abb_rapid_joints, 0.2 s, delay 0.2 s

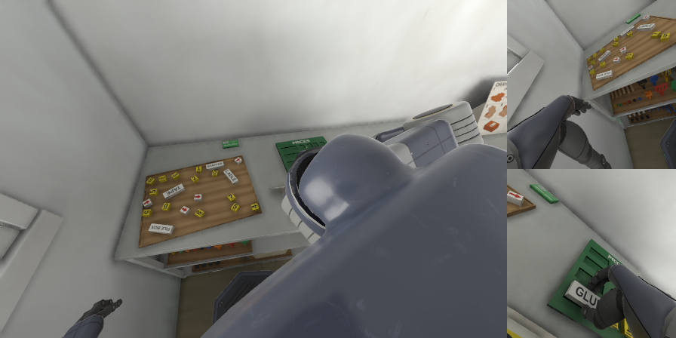R joints 104 90 -143 85 14 -8 92, 271 -603 40, 0 0 -100, 82 -58 0, 24, tips 15 28 123, 24 68 125, 7 68 125, -10 43 56, -22 42 51. L joints 23 -27 4 142 27 -88 -40, 279 210 153, 0 0 -100, -94 33 0, 96, tips 15 12 123, 21 -106 124, 4 -106 125, -13 -107 122, -28 -104 102. Torso joints 631. Base. Head -47 52. Camera 82 -57 705, 42 -45 -79, -73 -69 0
T_ROB_R: MoveAbsJ [104.3,89.9,-142.9,85.0,14.4,-7.8,92.3], vmax, fine, tool0;
T_ROB_R: g_MoveTo 24.4;
T_ROB_R: Set_thumb [15.3,28.5,123.5];
T_ROB_R: Set_index [23.9,67.8,125.0];
T_ROB_R: Set_middle [6.9,68.0,124.7];
T_ROB_R: Set_ring [-10.4,43.1,56.1];
T_ROB_R: Set_little [-22.0,41.6,50.8];
T_ROB_L: MoveAbsJ [22.8,-26.5,4.5,142.2,27.4,-87.9,-39.6], vmax, fine, tool0;
T_ROB_L: g_MoveTo 96.0;
T_ROB_L: Set_thumb [15.0,12.0,123.1];
T_ROB_L: Set_index [21.1,-105.7,124.2];
T_ROB_L: Set_middle [4.0,-106.2,125.3];
T_ROB_L: Set_ring [-12.6,-106.9,121.5];
T_ROB_L: Set_little [-28.2,-104.4,102.2];
Set_torso [631.2];
Set_base [0.0,0.0,0.0];
Set_head [-46.7,52.0];

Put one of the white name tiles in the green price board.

T_ROB_R: MoveAbsJ [104.4,87.9,-142.7,83.4,13.5,-7.3,91.4], vmax, fine, tool0;
T_ROB_R: g_MoveTo 9.5;
T_ROB_R: Set_thumb [17.1,49.5,116.4];
T_ROB_R: Set_index [22.5,56.5,122.0];
T_ROB_R: Set_middle [5.8,57.8,121.5];
T_ROB_R: Set_ring [-10.1,43.0,56.0];
T_ROB_R: Set_little [-21.3,40.8,51.4];
Set_base [-0.2,-0.1,0.0];
Set_head [-46.6,52.0];
